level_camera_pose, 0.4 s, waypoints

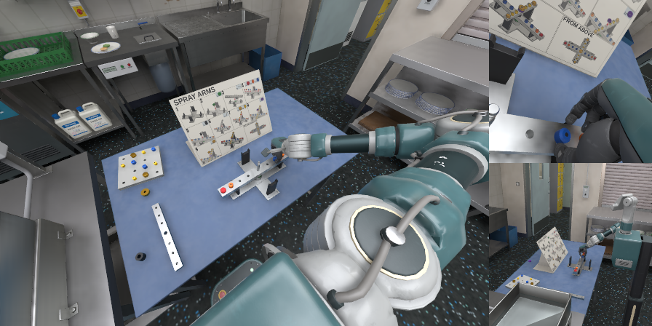R 134 570 439, 1 100 4, -21 -4 98, 16, tips 15 26 124, 15 68 126, 7 44 72, -10 41 65, -21 39 59. Base. Head -35 54. Camera 650, 0 81 58, 100 0 0
R533643360501600504479496598016t500500500i500500500m500500500r500500500l500500500 B500500500 E500500

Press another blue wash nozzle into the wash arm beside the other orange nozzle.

R531636359501600504478496597017t500499500i500501500m500500501r500500501
